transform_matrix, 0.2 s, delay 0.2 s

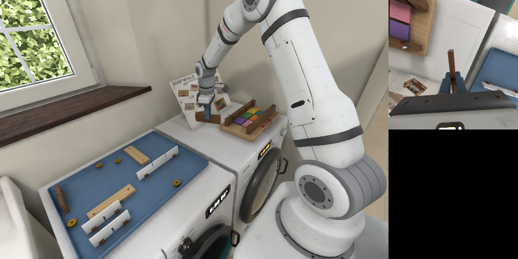R 575 -211 1013, 2 -5 -100, -42 91 -5, 11. Base. Camera 78 351 1424, 61 -57 -54, -71 -70 -7
matrix: -0.909 -0.417 0.021 0.575 -0.418 0.907 -0.045 -0.211 0.000 -0.050 -0.999 1.013; gripper: 0.011
base: 0.000 0.000 0.000

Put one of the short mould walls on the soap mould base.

matrix: -0.977 -0.213 -0.004 0.535 -0.212 0.977 -0.026 -0.310 0.009 -0.024 -1.000 1.025; gripper: 0.000
